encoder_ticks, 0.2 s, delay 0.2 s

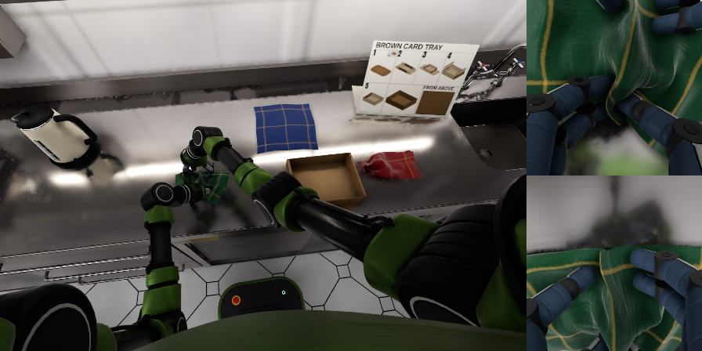R joints -32 39 41 37 -60 112, 594 167 17, 0 0 -100, -6 -100 0, 30, tips 0 -24 145, 12 22 146, -12 23 146. L joints 4 -8 104 43 -76 75, 510 179 22, 44 1 -90, 4 -100 1, 0, tips 0 8 144, 12 -9 145, -12 -5 146. Torso joints 760. Base. Camera 98 -8 848, 48 -7 -88, -15 -99 0
1684,2497,2512,2469,1365,3326,30,0,-24,145,12,22,146,-12,23,146,2099,1956,3231,2536,1180,2902,0,0,8,144,12,-9,145,-12,-5,146,760,0,0,2048

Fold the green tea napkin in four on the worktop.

1684,2498,2506,2468,1368,3325,19,0,-19,146,12,16,147,-12,17,147,2099,1957,3230,2536,1180,2902,0,0,-3,139,12,-1,142,-12,5,141,760,0,0,2048
